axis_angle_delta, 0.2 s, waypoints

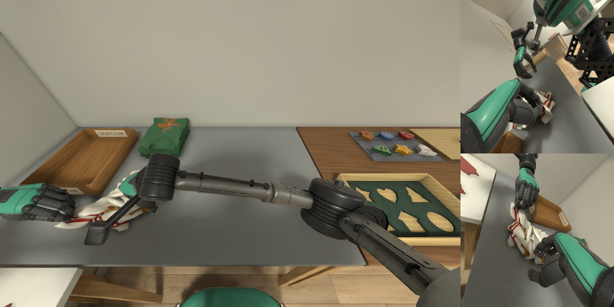R 349 227 94, 4 9 -100, 50 86 10, 34, tips 15 22 124, 21 71 125, 4 71 125, -13 72 121, -28 74 109. L 321 443 72, 4 -43 -90, -7 90 -43, 0, tips 16 -46 121, 20 -57 125, 4 -56 124, -13 -52 122, -28 -54 109. Base. Head 0 36. Camera 150 0 480, 71 0 -70, 0 -100 0

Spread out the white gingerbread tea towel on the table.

right position: -0.3 2.0 -0.6; rotation: 0.86 -0.51 0.00 4.5; gripper: 3.9; thumb: 0.0 -0.2 0.0; index: 0.0 0.2 0.0; middle: 0.0 0.2 0.0; ring: 0.0 0.2 0.0; little: 0.0 0.2 0.0
left position: 0.0 0.0 0.0; rotation: -0.80 0.29 -0.53 0.5; gripper: 0.0; thumb: 0.2 -1.5 -0.7; index: 0.0 1.3 -0.5; middle: 0.0 0.4 -0.2; ring: 0.0 0.0 0.0; little: 0.0 0.0 0.0
base: 0.1 0.0 0.0
